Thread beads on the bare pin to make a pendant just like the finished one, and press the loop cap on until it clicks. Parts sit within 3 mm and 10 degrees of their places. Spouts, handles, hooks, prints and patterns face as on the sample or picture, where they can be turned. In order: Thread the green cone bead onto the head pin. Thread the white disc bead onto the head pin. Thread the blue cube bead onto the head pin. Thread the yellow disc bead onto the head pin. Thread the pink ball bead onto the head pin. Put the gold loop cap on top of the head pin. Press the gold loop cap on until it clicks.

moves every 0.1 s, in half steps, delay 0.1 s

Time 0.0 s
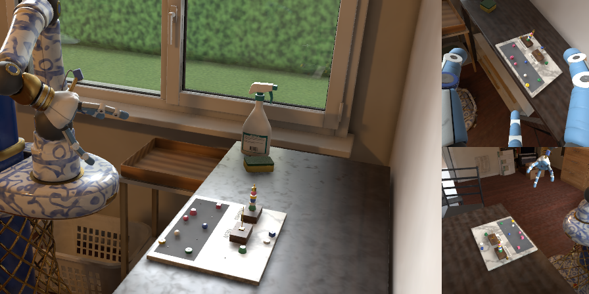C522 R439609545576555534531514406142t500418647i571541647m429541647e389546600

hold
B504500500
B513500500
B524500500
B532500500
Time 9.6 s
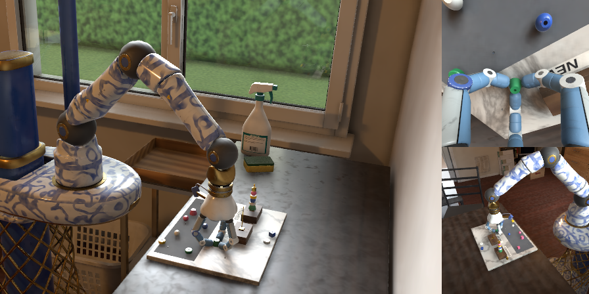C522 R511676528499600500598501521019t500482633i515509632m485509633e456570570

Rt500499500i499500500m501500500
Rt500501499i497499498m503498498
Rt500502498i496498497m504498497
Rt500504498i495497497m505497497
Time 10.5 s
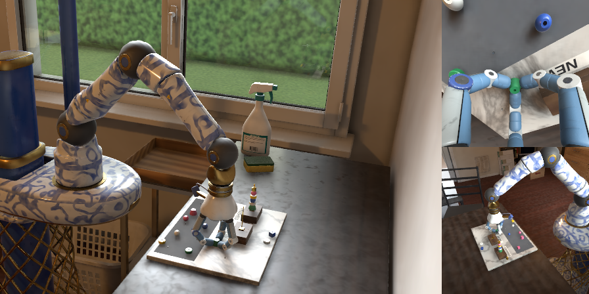C522 R511674528499600500598501521015t500484632i513508632m487507632e455568571

R537412527
R554412538
R559422542
R552444537
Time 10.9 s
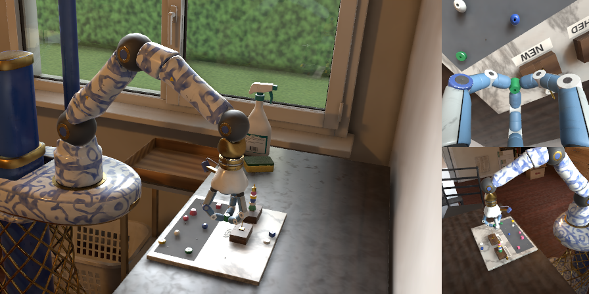C522 R519656534499600500598501521015t500484632i513508632m487507632e456566576

R539464528
R521482515
hold
hold
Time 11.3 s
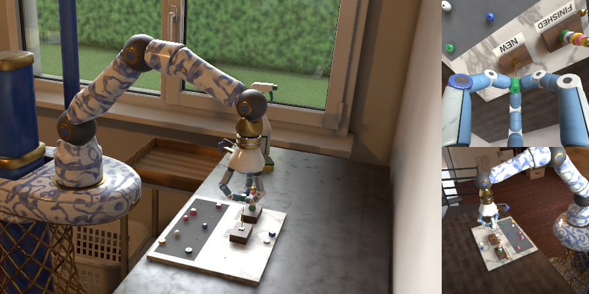C522 R527649539499600500598501521015t500484632i513508632m487507632e458567578

hold
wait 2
R500504500
R500510500
R500512500
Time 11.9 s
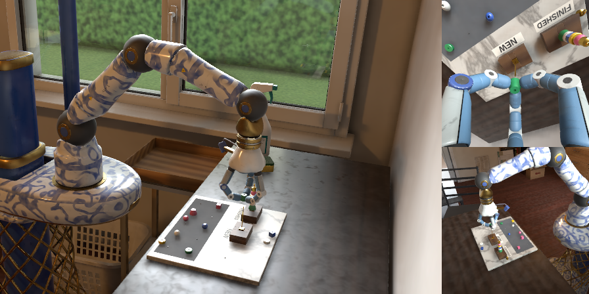C522 R526650539499600500598501521015t500484632i513508632m487507632e458567577

R500510500
R500510500
R500512500
R500512500
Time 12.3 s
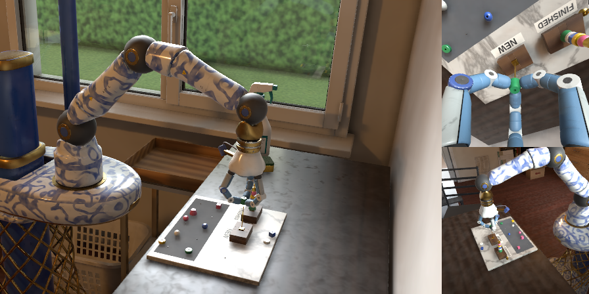C522 R527652539499600500598501521015t500484632i513508632m487507632e458568577

R500512500
R500510500
R500510500
hold
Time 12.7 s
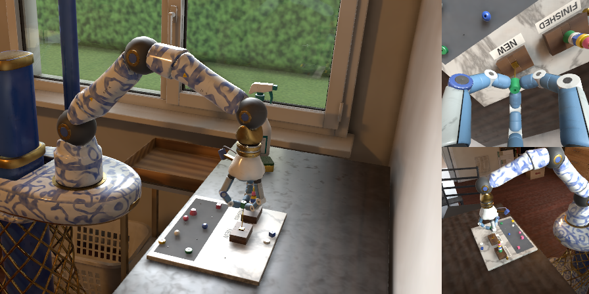C522 R527655539499600500598501521015t500484632i513508632m487507632e459569577

hold
hold
R500512500
R500526500
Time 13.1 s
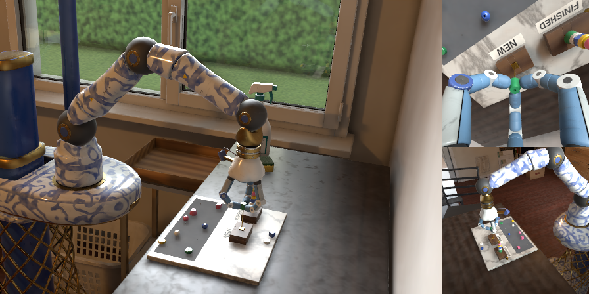C522 R527656539499600500598501521015t500484632i513508632m487507632e459569577

R500538500
R500544500
R500542500
R500536500
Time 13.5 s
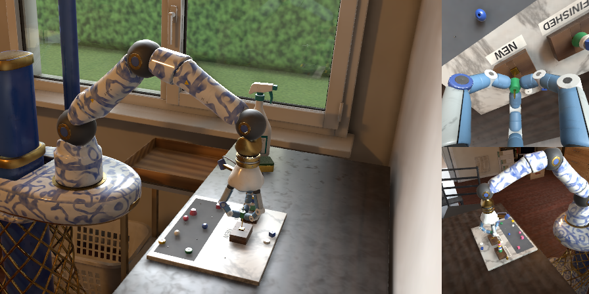C522 R527663539499600500598501521015t500484632i513508632m487507632e461571576

R498526499
R498516499t500502499i497497498m503498498
R500510500t500501499i499499499m501499499
R500508500t500499500i501500500m499500500
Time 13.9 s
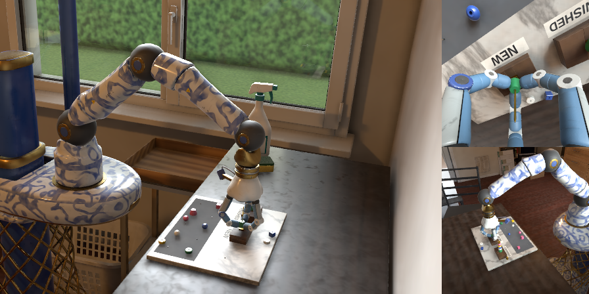C522 R526669539499600500598501521015t500484632i513508632m487507632e462572575

Rt500498500i501501500m499501500
Rt500498500i502501500m498501500
Rt500497500i503502500m497502500
Rt500496500i505503500m495503500
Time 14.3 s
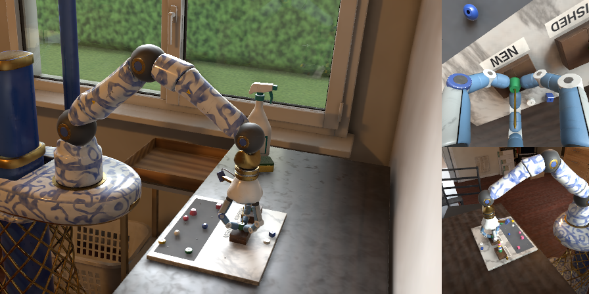C522 R527670539499600500598501521018t500482632i514508633m486508633e462573575

hold
hold
R500486500500488500500m499501500
R502474501500476500500
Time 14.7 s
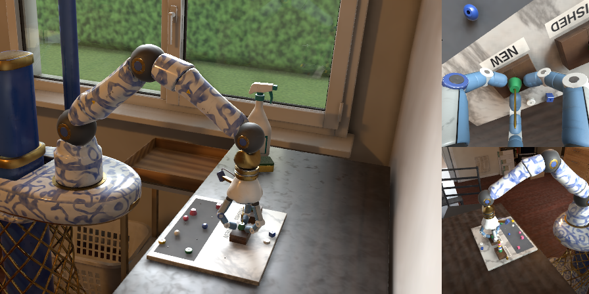C522 R526670539499600500598501522028t500478632i519511633m481511633e462572575

R510468497500468500500
R520472492500466500500
R531484488500464500500
R538494485500462500500
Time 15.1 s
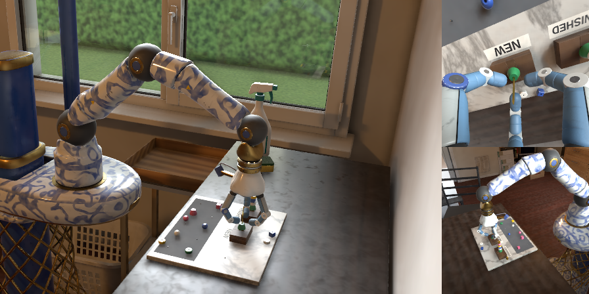C522 R530664538499600500590501544028t500478632i519511633m481511633e463574573

R540504485500462500500
R540512485500462500500
R538518485498462499500
R534522487500462497500
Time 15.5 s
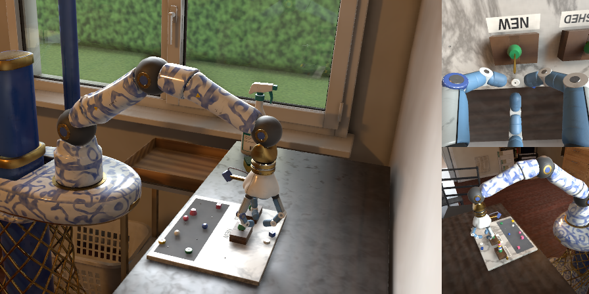C522 R537664535499600500576501565028t500478632i519511633m481511633e467581570

R524526490500466500500
R515526493500474500500
R507516497498484499500
R501504498
